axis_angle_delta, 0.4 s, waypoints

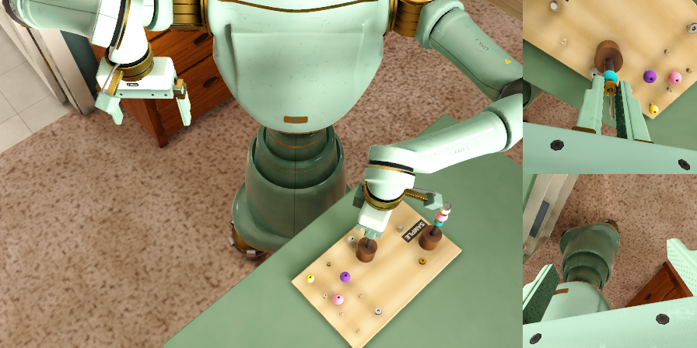R 407 -245 350, 0 0 -100, 0 -100 0, 110. L 499 155 132, 2 -1 -100, 92 -38 2, 14. Camera 945 10 1020, -53 -7 -84, -6 100 -5

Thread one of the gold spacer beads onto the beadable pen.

right position: 0.0 0.0 0.0
left position: 0.0 0.0 -0.8; rotation: 0.06 0.99 0.08 0.4; gripper: 0.0
